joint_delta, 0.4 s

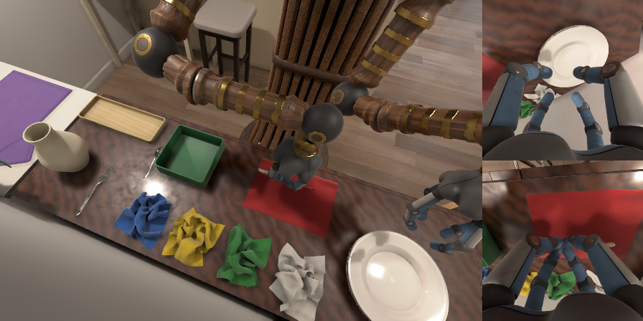R joints 24 58 -100 110 56 -97 46, 494 33 95, 0 -8 -100, 74 67 -6, 6, tips 0 -13 177, 13 -1 177, 0 13 177, -12 0 177. L joints -51 21 85 132 -8 -115 -123, 543 399 187, 37 0 -93, -14 99 -6, 60, tips 0 40 179, 39 0 179, 0 -39 179, -40 0 179. Torso joints 451. Base. Camera 817 0 745, -44 -15 -88, -36 93 2

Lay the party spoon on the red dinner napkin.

R444479502461483514495494t500505497i497501499m501496498r506496497 L500500500500500500500501t500500500i500500500m500500500r500500500 B500500500
